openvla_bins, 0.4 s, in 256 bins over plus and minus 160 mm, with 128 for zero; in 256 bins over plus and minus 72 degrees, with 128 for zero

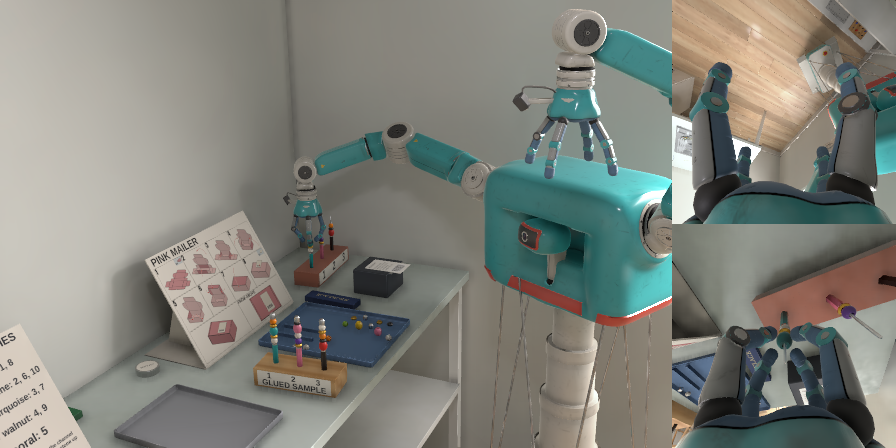R -80 43 2290, 5 95 32, 100 -6 2, 25, tips 0 -19 123, 19 0 123, 0 19 123, -19 0 123. L 390 -101 1263, 3 95 31, -75 -18 64, 126, tips 0 73 123, 73 0 123, 0 -73 123, -73 0 123. Base. Camera 1713, -4 -95 -31

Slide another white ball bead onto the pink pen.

126 93 99 128 127 128 35 128 131 127 123 128 126 128 123 126 133 128 126 128 128 128 128 128 128 255 128 128 128 128 128 128 128 128 128 128 128 128 128 128 128
